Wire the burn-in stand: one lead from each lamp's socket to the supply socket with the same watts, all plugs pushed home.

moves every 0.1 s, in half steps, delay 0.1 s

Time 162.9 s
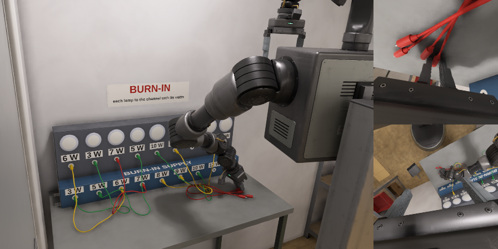C518 R582520504500600500403500477110e650444502 L572674549542587527446500584017e501587492

hold
L500500500500500500500
hold
L498496501500498500500
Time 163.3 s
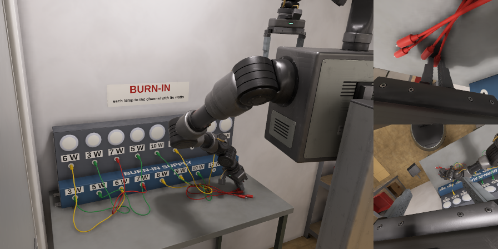C518 R582520504500600500403500477110e650444502 L572674549542587527445500584011e501587492

L497470502500492500500
L489444506500480500500e470478500
L474430512500458500500
L461436514500440500500
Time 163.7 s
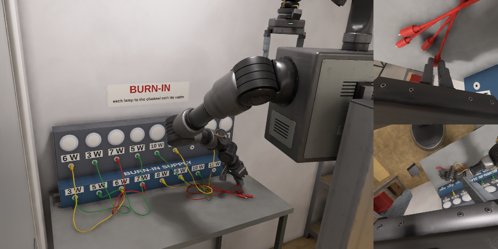C518 R582520504500600500403500477110e650444502 L570665550537587533434500575011e496584491

L456448518500428500500
L454458519500426500500
L455468523500424500500
L453476527500424500500e519510506
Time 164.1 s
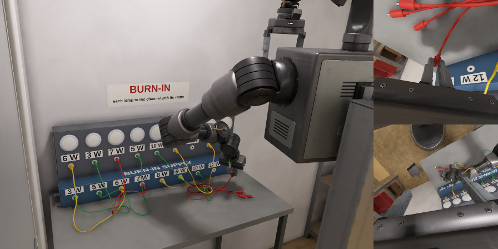C518 R582520504500600500403500477110e650444502 L560656554517587547406500533011e494585488

L454488532500424500500
L455502536501426502500
L458526541501424502500
L463542545500428500500e570528520
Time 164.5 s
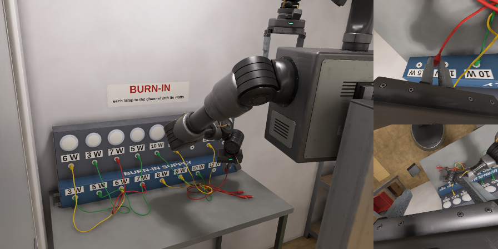C518 R582520504500600500403500477110e650444502 L552655560494586550401500488011e499588490

L471554541498446501500e558514524
L479552538500466500500e542502523
L489534523501484502500
hold
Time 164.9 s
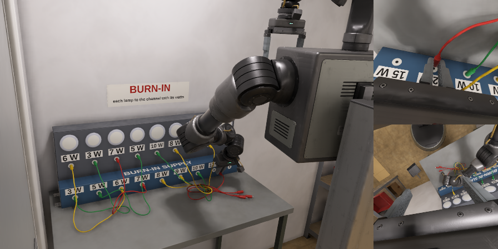C518 R582520504500600500403500477110e650444502 L546665568477587544411500454011e511591494

L500502500
hold
hold
L492500513499500498500
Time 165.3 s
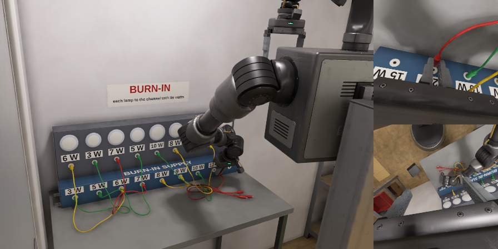C518 R582520504500600500403500477110e650444502 L546665568477586545411500454011e511591494

L487498527
L485498531
L487500527503500500500
L488500524
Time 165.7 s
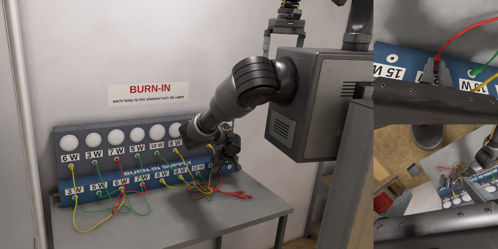C518 R582520504500600500403500477110e650444502 L544665573477587544411500454011e512590496

L489500526504500502500
L489500526
hold
hold
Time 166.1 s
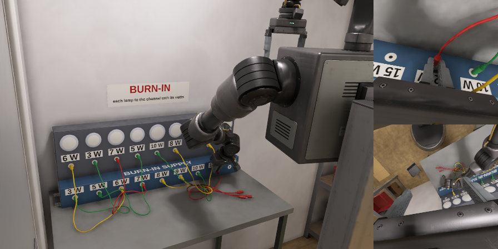C518 R583520503500600500403500476110e650444502 L543666574477587544411499455011e513589498

hold
hold
L493500520511500504500
L491502519518500507500
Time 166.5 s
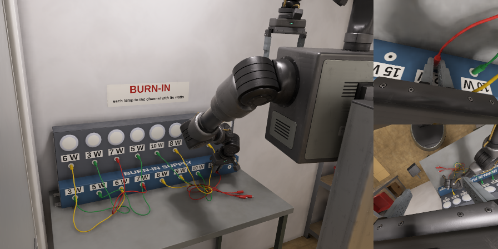C518 R583520503500600500403500477110e650444502 L543666574476586544411499455011e513589498

hold
L491500522
hold
hold
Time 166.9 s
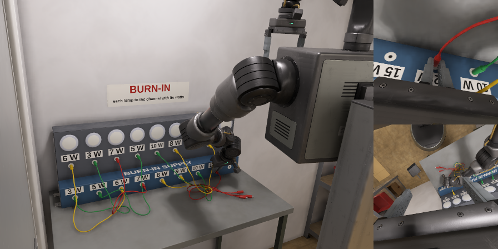C518 R582520503500600500403500477110e650444502 L543666574474583549411499455011e512589497

L497500510503500500500
L500500500500500500500
L500500497
hold
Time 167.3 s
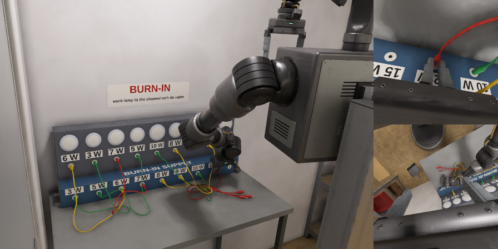C518 R582520505500600500403500477110e650444502 L543666574474583549411499455011e511590496

hold
L502500499
hold
L500500500
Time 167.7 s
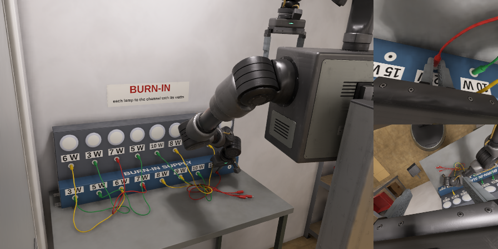C518 R582520504500600500403500477110e650444502 L543666574474583549411499455011e511590496

hold
hold
hold
L500500500500500500517
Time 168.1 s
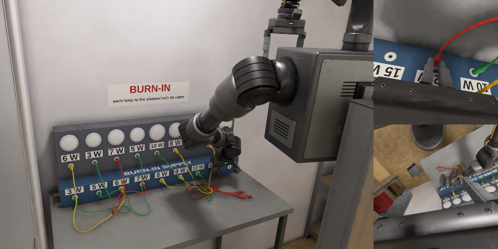C518 R582520504500600500403500477110e650444502 L543666574474583549411499455011e511590496

hold
hold
hold
L502492493500502500500
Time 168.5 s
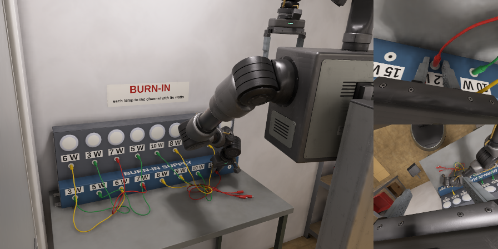C518 R582520504500600500403500477110e650444502 L543666574474583549411499455028e511590496

L512474479500506500500
L520460463500518500500
L529462451499542498500
L530470443497564500500
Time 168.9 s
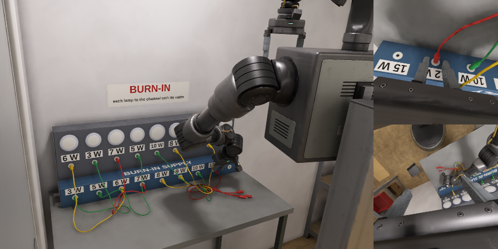C518 R582520504500600500403500477110e650444502 L546660569479583551407499462028e508590494

L528482444497576500500e421458481
L526490448496578498500e428454483
L526496454496578498500e439456485
L527498455496578501500
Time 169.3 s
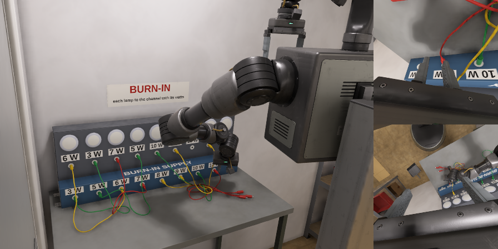C518 R582520504500600500403500477110e650444502 L551657558506584553401500513028e493583489

L527498455497578500500
L527498455497578500500
L526502454497578500500
L526506454497578502500
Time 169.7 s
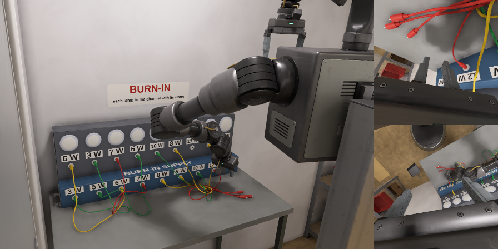C518 R582520504500600500403500477110e650444502 L557657549532585541422500562028e485577487

L529514451497578502500e505476526
L530522456498570501500e515484531
L522538469498554501500
L515542484498534501500
